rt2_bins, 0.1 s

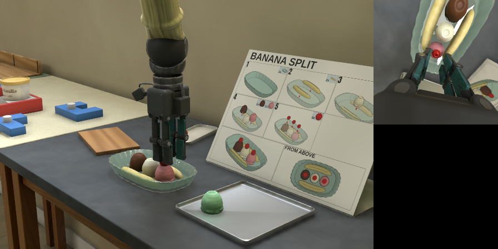R 641 -88 77, 0 0 -100, 96 27 0, 30. Base. Camera 60 -1048 467, 52 80 -28, 84 -55 -1

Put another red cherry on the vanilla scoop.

0 137 138 133 128 128 131 188 128 128 128
